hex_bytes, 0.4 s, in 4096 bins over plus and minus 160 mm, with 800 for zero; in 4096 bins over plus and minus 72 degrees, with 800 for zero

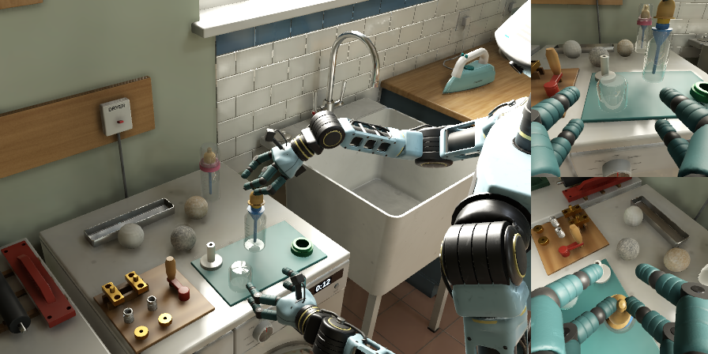R -7 733 1090, -76 64 -11, -14 0 99, 30, tips 19 -23 131, 19 23 131, -19 11 130, -19 -9 129. L 37 852 870, -53 20 83, 84 0 54, 75, tips 19 46 131, 19 -46 131, -19 -46 131, -19 46 131. Base. Camera 1785, 2 55 84, 100 -3 0

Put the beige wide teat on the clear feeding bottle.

7C580183B800800800BB38008008008008008008008008008008008007FE7FD80380080080052B800800800800800800800800800800800800800800800
